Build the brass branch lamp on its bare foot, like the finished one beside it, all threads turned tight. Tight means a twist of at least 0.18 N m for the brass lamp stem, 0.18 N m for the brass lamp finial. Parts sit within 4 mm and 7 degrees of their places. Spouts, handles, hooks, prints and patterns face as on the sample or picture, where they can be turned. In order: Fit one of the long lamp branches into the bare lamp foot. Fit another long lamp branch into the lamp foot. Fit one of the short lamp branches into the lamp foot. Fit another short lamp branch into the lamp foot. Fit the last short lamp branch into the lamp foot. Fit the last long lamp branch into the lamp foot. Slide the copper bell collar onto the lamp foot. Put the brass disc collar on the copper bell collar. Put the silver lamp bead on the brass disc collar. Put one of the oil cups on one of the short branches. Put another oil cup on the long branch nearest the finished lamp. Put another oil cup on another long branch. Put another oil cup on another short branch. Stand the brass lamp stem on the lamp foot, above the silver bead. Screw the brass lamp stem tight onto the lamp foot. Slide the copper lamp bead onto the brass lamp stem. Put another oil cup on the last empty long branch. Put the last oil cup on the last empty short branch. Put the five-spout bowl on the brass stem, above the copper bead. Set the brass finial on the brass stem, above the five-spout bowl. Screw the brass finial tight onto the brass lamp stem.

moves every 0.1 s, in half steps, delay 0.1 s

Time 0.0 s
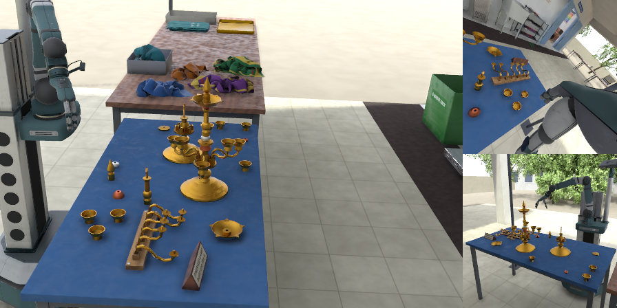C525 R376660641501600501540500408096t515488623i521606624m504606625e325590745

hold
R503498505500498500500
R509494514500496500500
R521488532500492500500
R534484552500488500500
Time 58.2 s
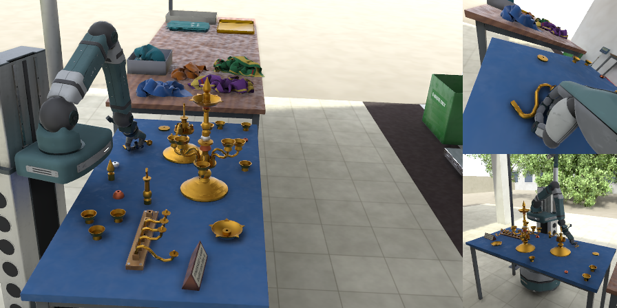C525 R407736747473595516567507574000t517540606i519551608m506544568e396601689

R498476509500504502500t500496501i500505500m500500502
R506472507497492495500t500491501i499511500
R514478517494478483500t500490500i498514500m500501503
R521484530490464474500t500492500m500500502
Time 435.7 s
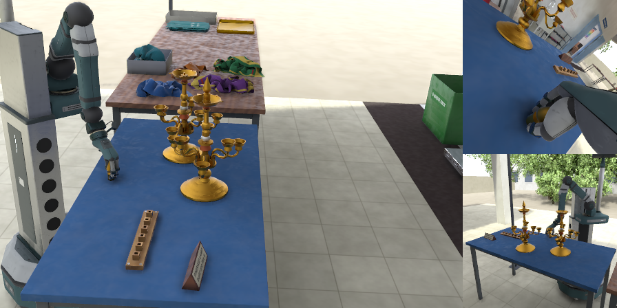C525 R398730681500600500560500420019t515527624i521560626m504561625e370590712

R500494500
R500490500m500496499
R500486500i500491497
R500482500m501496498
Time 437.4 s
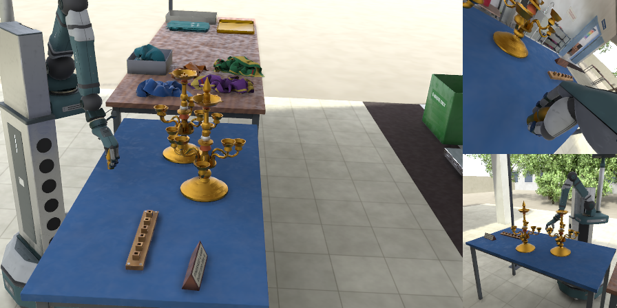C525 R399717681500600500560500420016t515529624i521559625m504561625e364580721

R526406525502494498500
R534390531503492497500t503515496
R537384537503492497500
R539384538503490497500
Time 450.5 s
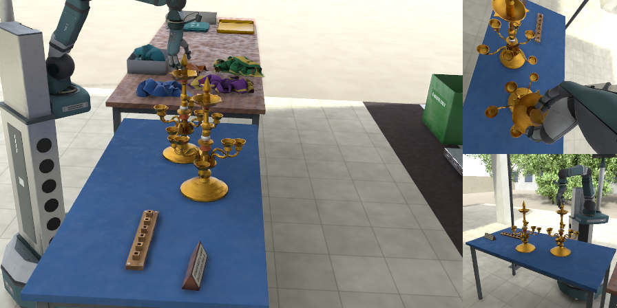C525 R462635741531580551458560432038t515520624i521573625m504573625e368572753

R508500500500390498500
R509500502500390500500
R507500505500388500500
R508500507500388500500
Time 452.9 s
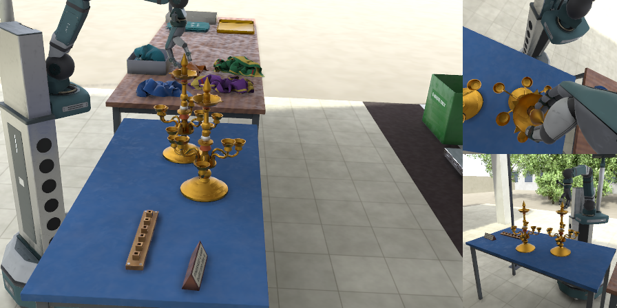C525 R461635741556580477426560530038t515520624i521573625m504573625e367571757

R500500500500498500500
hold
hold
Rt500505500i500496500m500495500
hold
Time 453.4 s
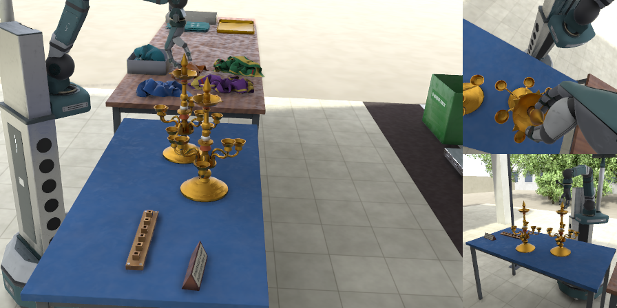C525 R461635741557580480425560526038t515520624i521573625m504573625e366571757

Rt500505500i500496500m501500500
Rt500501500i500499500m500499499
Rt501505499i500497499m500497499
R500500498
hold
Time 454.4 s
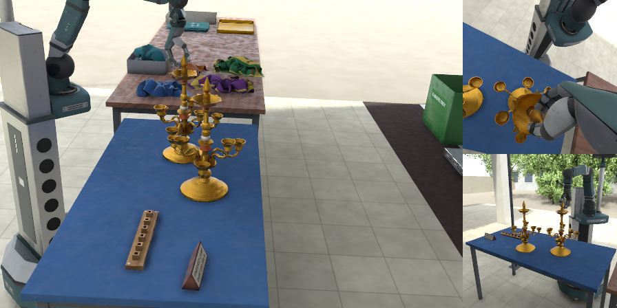C525 R461635741555580476427560532027t515528624i521569625m504571625e367571757

R506500507500600498500t502509498i499494499m500494499
R507500505500608498500t502510498i499493499
R509500504500610500500m500493499
R511500502500612500500t502511497i500492498m501492498
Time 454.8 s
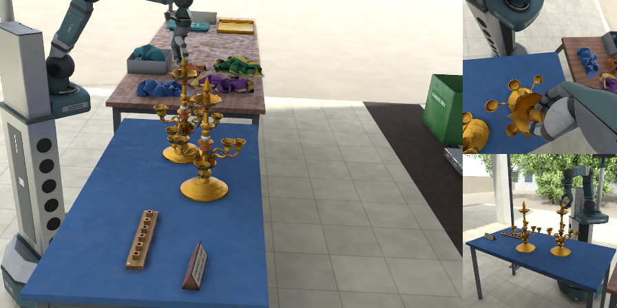C525 R461635741527580446464560571026t515529623i521568625m503571626e372573757

R510500500500612498500t502512497i500491498
R509500496500610498500t501513496
R509500494500610500500t501512497i499492498
R507500492500610500500t501510497i499493498
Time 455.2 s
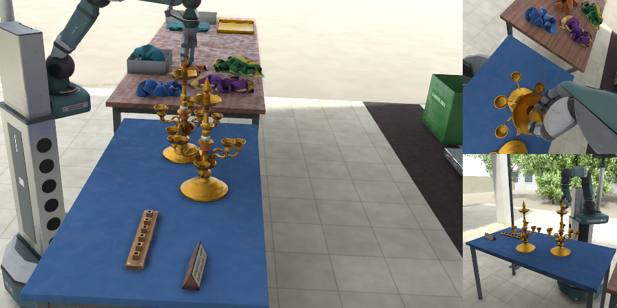C525 R461635742478580444529560574025t515529624i522567625m504571626e379578756

R506500490500610500500m500493498
R504500489500610500500t501509498i499494499
R502500489500612500500m500494498
R499500488500612500500
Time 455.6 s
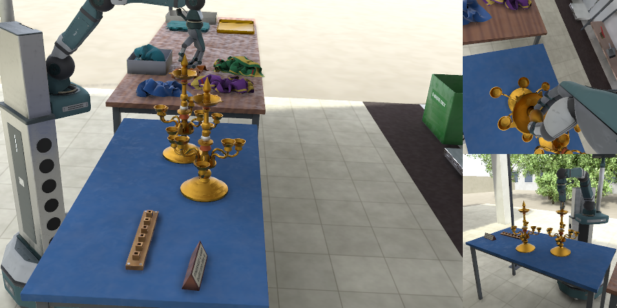C525 R462635742443580479575560528026t515529624i521567625m504571626e383580753

R497500488500610500500t501508498i500495499m501494498
R495500489500610500500
R494500489500610500500t502507498i500496499
R492500492500610500500m500495498
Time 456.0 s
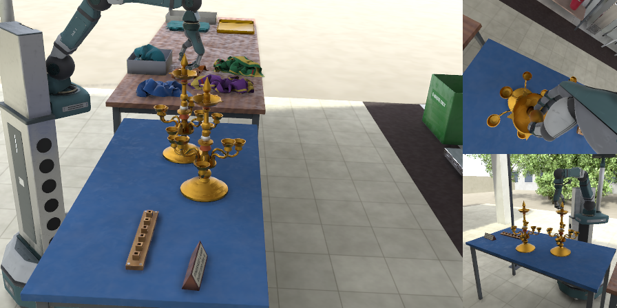C525 R462635741447580528571560462026t514528624i521567625m504571626e380579751

R490500494500610502500
R489500496500612502500
R489500496500610500500t501509498i499495499m500494498
R488500501500610500500t502510497i499494498
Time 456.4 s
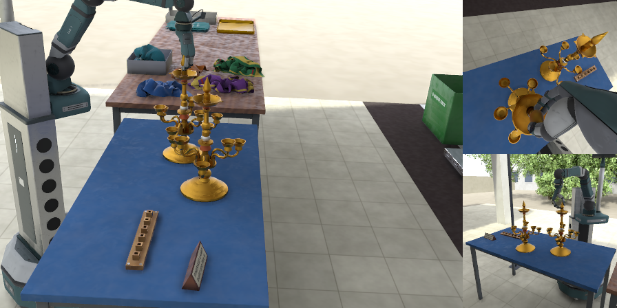C525 R462635741486580559518560422026t515528624i522567625m504571625e373575751

R488500503500610502500t501508498i499495499
R489500505500610502500t501507498i500496499
R491500506500610500500t501509498i500494499
R493500508500610500500t502511497i500493498m501494498
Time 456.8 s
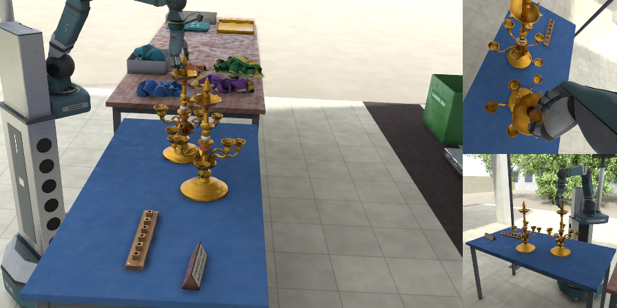C525 R462635741535580549455560434026t515528623i521567625m503571625e367571754

R496500509500608502500t502512497m501493498
R498500509500588502500t502510497m501494498
R499500506500562500500t501508498i499495499m500495499
R500500502500534500500t500503500i500498500m500498500
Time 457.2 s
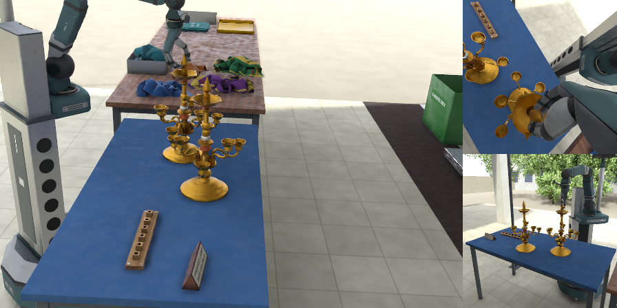C525 R461635741559580512421560485025t515529623i522567625m504571625e365570756

Rt500499500i500501500m500501500
Rt500497500i500503500m500504500
Rt500497500i500503500
Rm500502500
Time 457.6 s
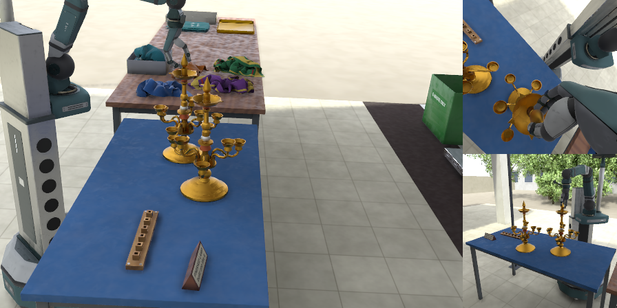C525 R461635741560580503420560497028t514527624i522569625m504572626e365570756

Rt500498500
Rt500497500
R500500500500496500500t501497501i499501501m500499500
R500500498500476500500t501497501i499502501
R501500496500452500500
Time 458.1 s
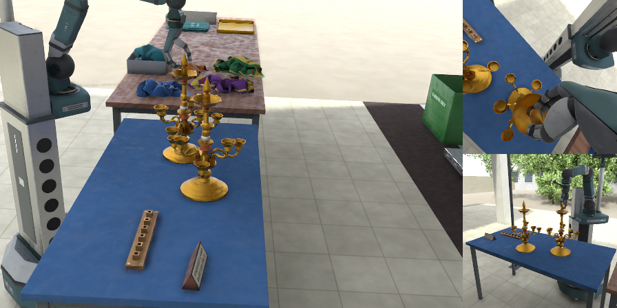C525 R461635741560580504420560495034t514523624i522571625m504574626e365570756

R503500493500424500500t500499500i500501500
R505500493500402500500
R507500494500392500500
R509498494500390498500
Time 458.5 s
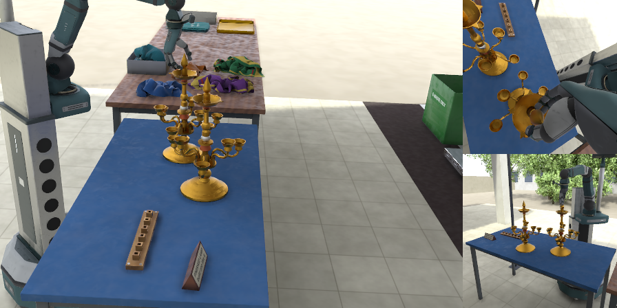C525 R462635741549580534434560455037t515521624i521573626m504573626e365571755

R509498496500390498500
R508500500500390500500
R509500502500388500500
R509500502500388500500
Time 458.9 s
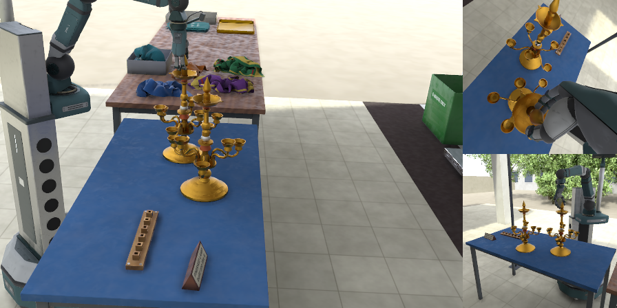C525 R462635741507580560490560421037t515521624i521573626m504573626e370573752

R509500504500390500500
R508500507500390498500
R506500509500390498500
R502500510500390500500
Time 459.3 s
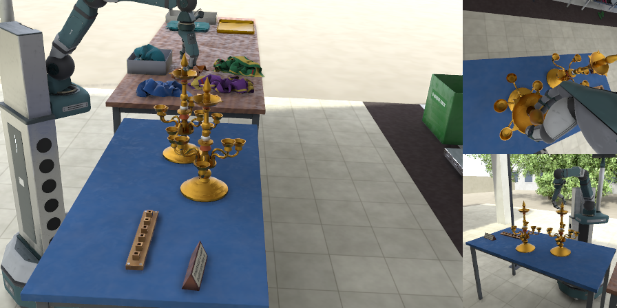C525 R462635741460580545553560440037t515521624i521573626m504573626e378577751

R500502510500390500500
R500500508500390500500
R498500509500390500500
R496500509500390500500
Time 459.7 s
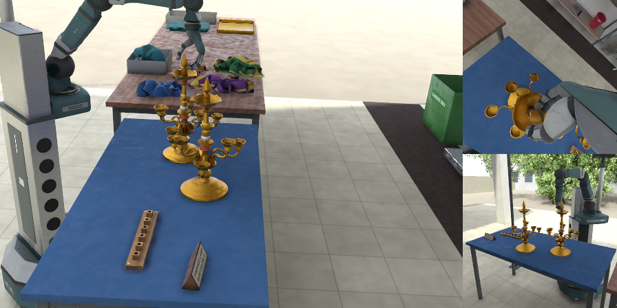C525 R462635741440580500580560499037t515521624i521573626m504573626e382580752

R493500508500390500500
R493498506500390500500
R493498504500390500500
R490500502500390500500
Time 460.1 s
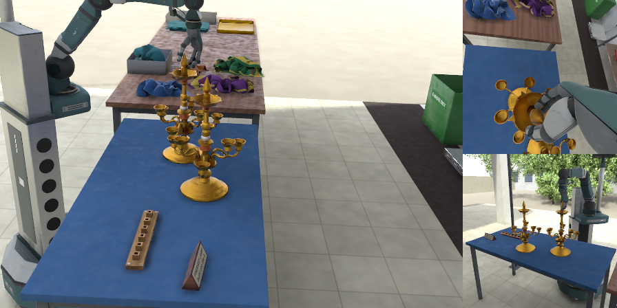C525 R461635741460580455554560559037t515521624i521573626m504573626e381579755

R490500502500390500500
R490500500500390502500
R491500496500390502500
R492500493500390500500
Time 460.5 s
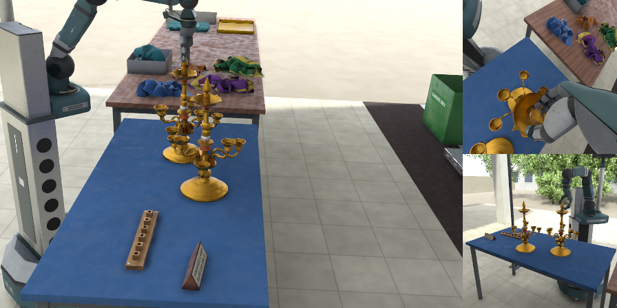C525 R461635741513580441483560578037t515521624i521573626m504573626e373574757

R492500493500390500500
R494498493500394500500
R496500493500412500500
R499500494500436500500
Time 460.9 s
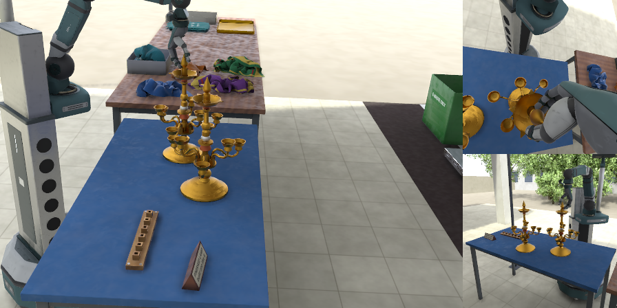C525 R461635741549580464436560548037t515521624i521573626m504573626e368572757

R500500498500466500500
hold
hold
hold
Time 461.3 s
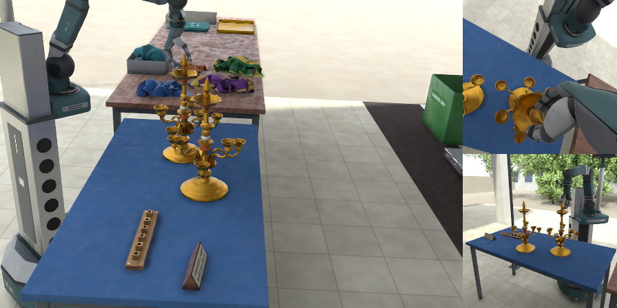C525 R461635741557580480425560526037t515521624i521573626m504573626e366571757

Rt500505500i500494500m501494500
hold
R500498500t500501500i500498500m500499500
R502498498t500505499i500498499m500498499
R502498498500504500500m500498498
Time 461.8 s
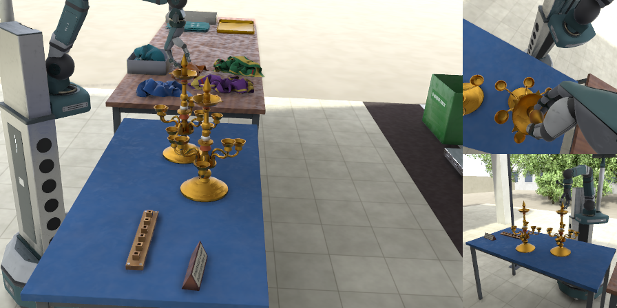C525 R461635741557580480425560526030t515525624i521569626m504571626e366571757

R502500502500524500500
R503500503500548500500i500497499
R504500507500576500500t501503499i499496499
R506500509500600500500t501504499m500496499
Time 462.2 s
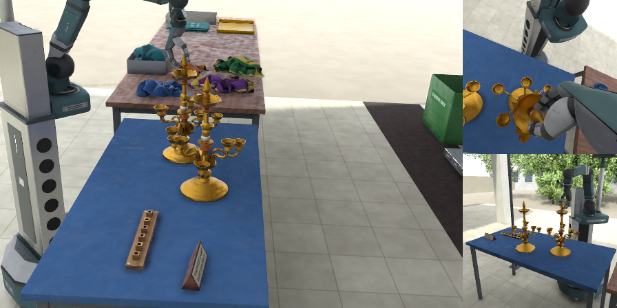C525 R461635741552580470431560540028t515528624i522569625m504573625e367571757

R510500506500610500500t501505499i499495499
R511500504500610500500t501505499m500495499
R511500502500612498500t501506498i500493498
R512500499500612498500t500507498
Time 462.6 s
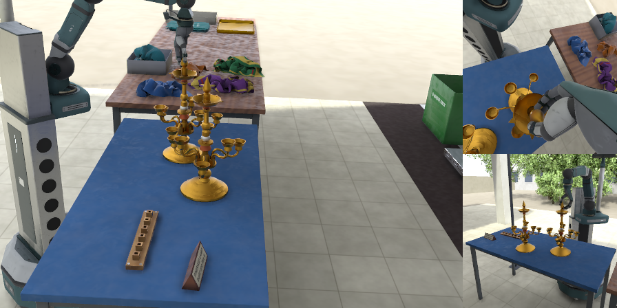C525 R461635741515580442479560577027t516529623i521569625m504573625e374575757

R512500497500612498500t500508498i499492498m500494499
R509500496500612500500t500509498i499491498
R509500494500610500500t500510497m500494498
R508500490500612498500t500511497i499490497
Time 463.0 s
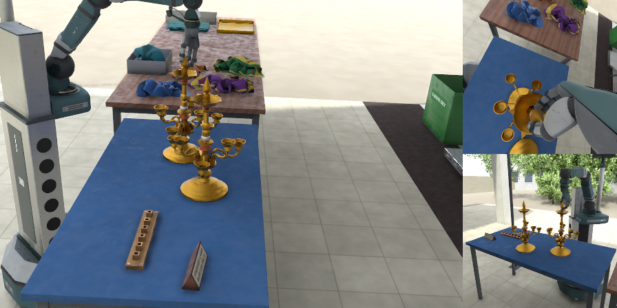C525 R461635742466580450544560567026t516529623i521569625m504572625e381578756

R506500489500612498500t501512496i499490497m501493498
R504500489500612500500
R501500487500612500500
R499500488500610500500
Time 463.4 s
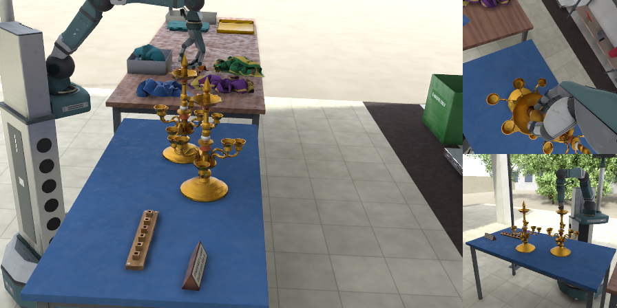C525 R462635742441580492579560511026t516529623i521569625m504571625e383580753

R495498489500610500500
R494498489500612500500
R492498490500610502500
R492498492500610502500t500510498i499491498m500495499
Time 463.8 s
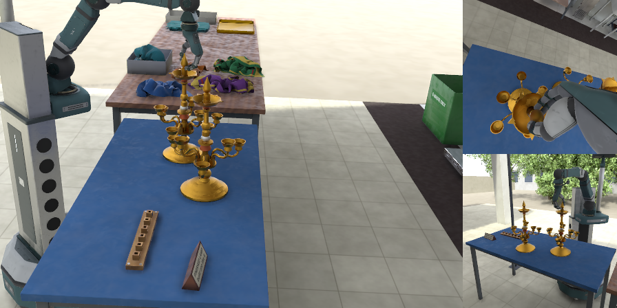C525 R462635741455580539561560448026t517529623i522569625m504571625e378577751

R490498494500610500500t500512496i499490497m500494498
R489498496500610500500t500510497i499491498
R489498498500610502500t500507498i499494498m501496499
R488498501500610502500i499493498
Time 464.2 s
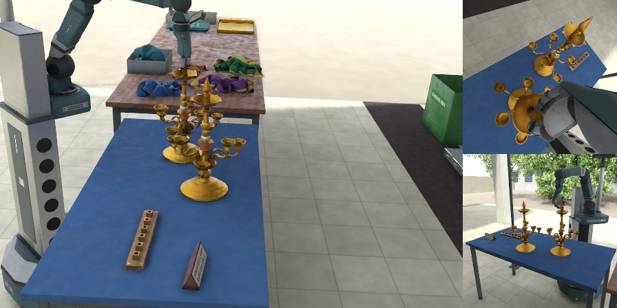C525 R462635741499580560502560420026t517529623i521569625m504571625e371573752

R488498503500610500500
R491498506500610500500
R492498508500612500500
R493498508500608500500t500509498i499492498m500495499
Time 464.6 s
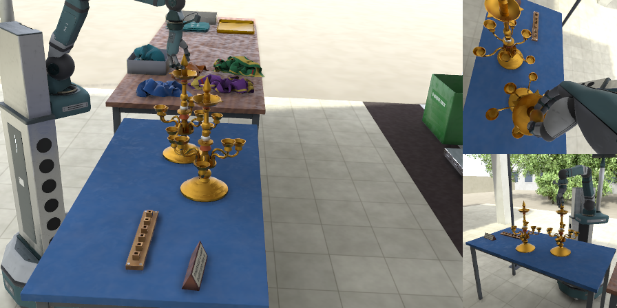C525 R462635741544580541442560445026t517529623i521569625m504571625e366571754

R497500507500588500500t500511497i499491498m500494498
R499498506500562500500
R501498504500532500500t500506499i500494499m501496499
R500500502500510500500t499498501i500499500m501499500
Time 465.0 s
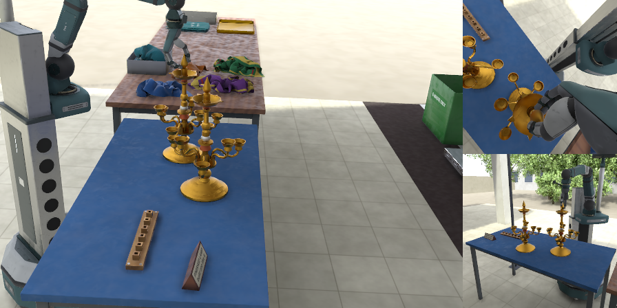C525 R461635740560580505421560493026t516529623i521569625m503571625e365570756

Rt499492501i500503500m500501500
Rt499492501i500504500m500501500
Rt499493500i500505500
R500500500t500497500i500502500
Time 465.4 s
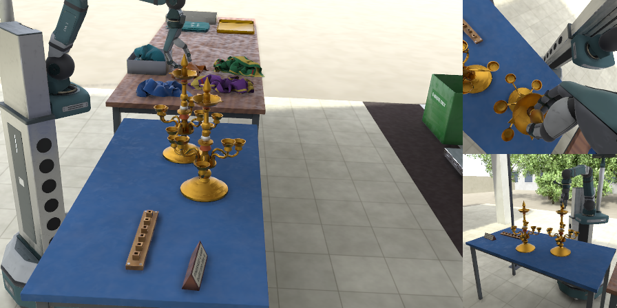C525 R461635741560580503420560496033t515523624i521571625m504572625e365570756

Rt500499500
R500500500500496500500
R502500498500476500500
R501500496500452500500
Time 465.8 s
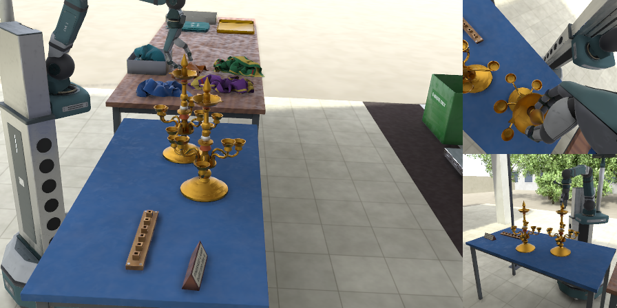C525 R461635741560580504420560495038t515520624i521573625m504573625e365570756

R503500493500424500500
R504500491500402500500
R507500492500392500500
R509500494500390500500
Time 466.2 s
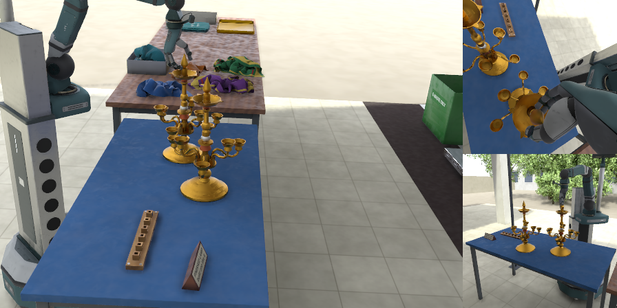C525 R462635741550580534434560455038t515520624i521573625m504573625e365570755

R510498498500390500500
R508500500500390500500
R508500500500388498500
R509500502500390498500
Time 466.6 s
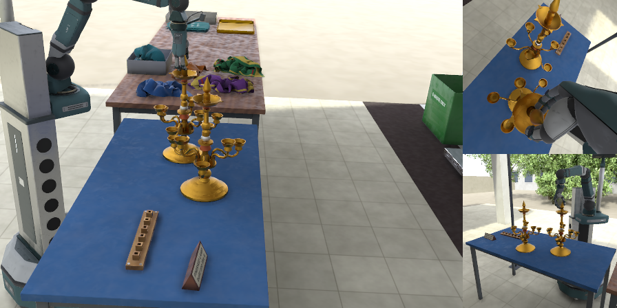C525 R462635741507580560490560421038t515520624i521573625m504573625e371573752

R509500504500390500500
R508500507500390500500
R506500509500390500500
R502500510500390500500
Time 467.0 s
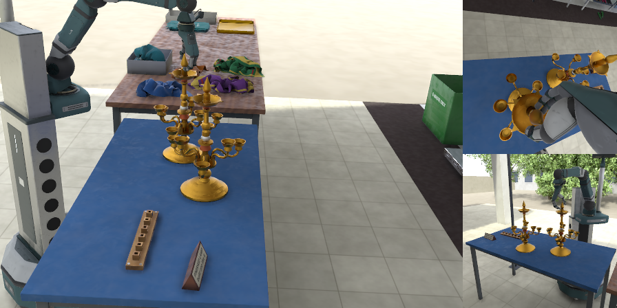C525 R462635741460580545552560440038t515520624i521573625m504573625e378577751

R500500510500390500500
R500500510500390500500
R498500509500390500500
R496500509500388500500
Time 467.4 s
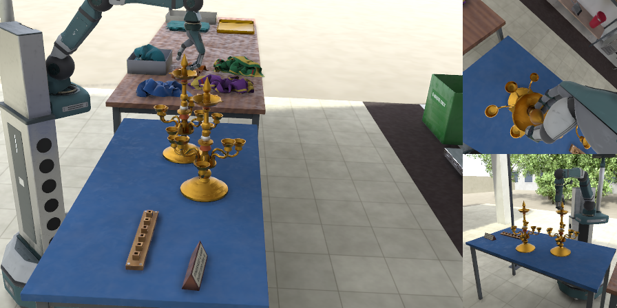C525 R462635741440580501580560499038t515520624i521573625m504573625e382580752

R493498508500390500500
R493498506500390500500
R491500504500390500500
R491500504500390500500
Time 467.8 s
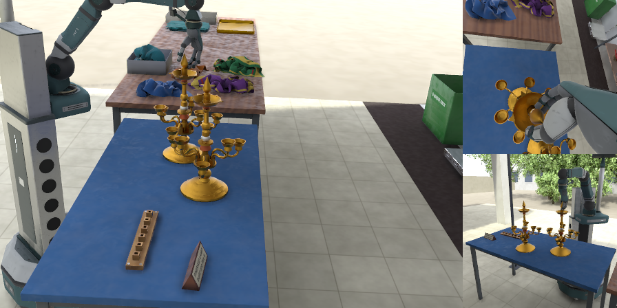C525 R461635741460580455554560559038t515520624i521573625m504573625e381579755

R490498502500390500500
R491500498500390500500
R491500496500390500500
R491500496500390502500
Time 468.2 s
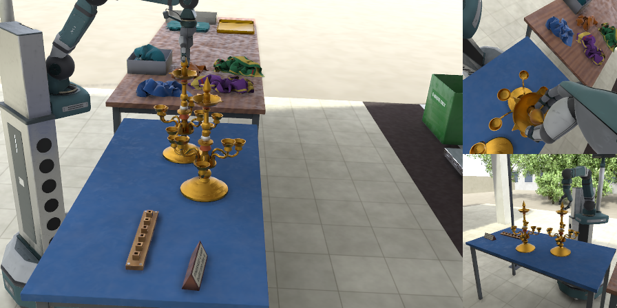C525 R461635741507580440492560579038t515520624i521573625m504573625e375575757

R492500493500390502500
R494500491500394500500
R496500493500414500500
R499498494500438500500
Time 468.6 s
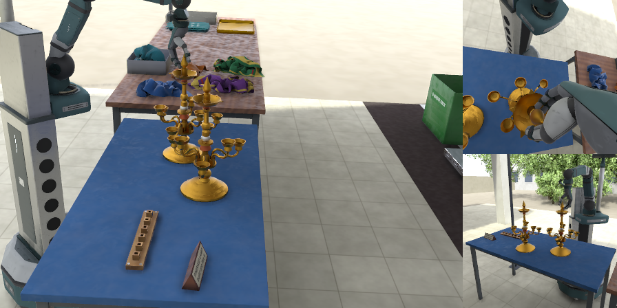C525 R461635741549580464436560547038t515520624i521573625m504573625e368571757

R502500498500466500500
R500500500
hold
R500500500500500500500
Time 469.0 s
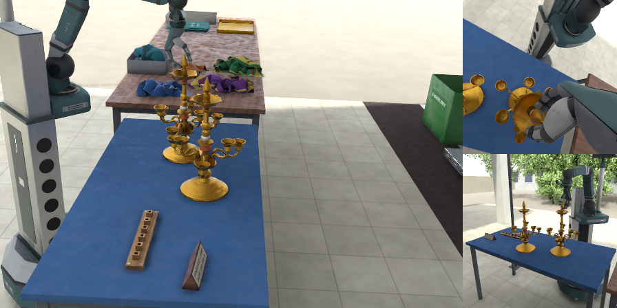C525 R461635741557580480425560527038t515520624i521573625m504573625e366571757

hold
Rt500505500i500495500m500495500
hold
Rt500505500m501500500
Ri500499500m500498499
Rt500505499i500497499m500497499
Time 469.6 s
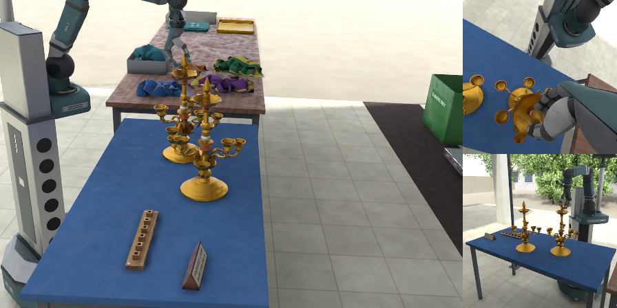C525 R461635741557580480425560526030t515525624i521569625m504572626e366571757

Rt500505498m500496499
Rt500506498i499496499
R502498500t500505499i499496499
R502498500500504500500t501506499i499495499m500496499
R502498502500524500500t501507499i500494499m500495499
R503500503500548500500t501508498i500493498
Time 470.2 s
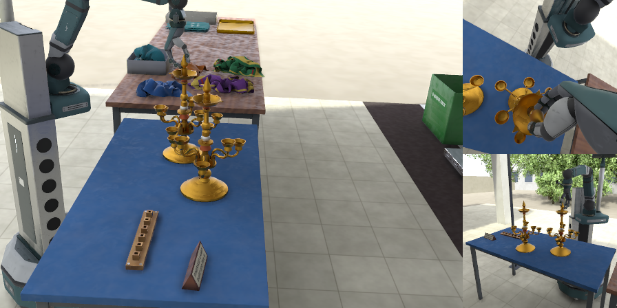C525 R461635741556580479425560527027t515529624i521569625m504572626e366571757

R504500507500576500500t501508497m501494498
R506500507500600500500t501509497i499492498
R508500507500610498500t501510497i499491498m501494498
R509500504500612498500t501511497m500493498
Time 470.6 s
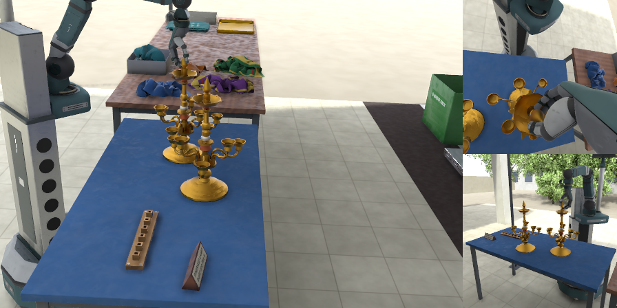C525 R461635741532580449456560567026t516530623i522569625m504572625e372573757

R511500502500610498500t501512496i499490497
R510500500500610498500t501513496i499489497
R510500498500610498500m501493498
R509500496500610500500
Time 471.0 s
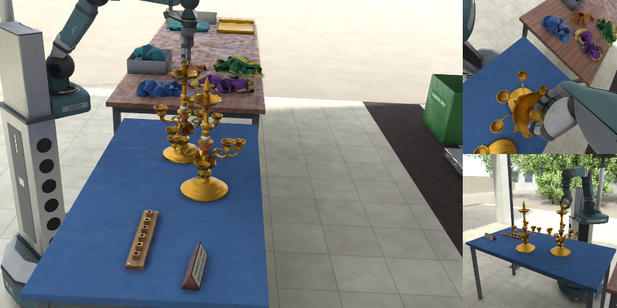C525 R461635741490580441513560579026t516530623i522569625m503572625e378576757

R509500494500612500500
R508500492500612500500
R506500490500610500500
R504500489500610500500
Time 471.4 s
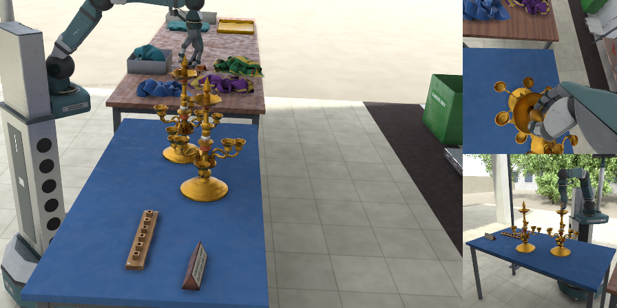C525 R462635742449580468568560542026t516530623i522569625m504571625e383580754

R501500487500610500500
R499500488500610500500
R497500488500610500500
R495498489500610500500
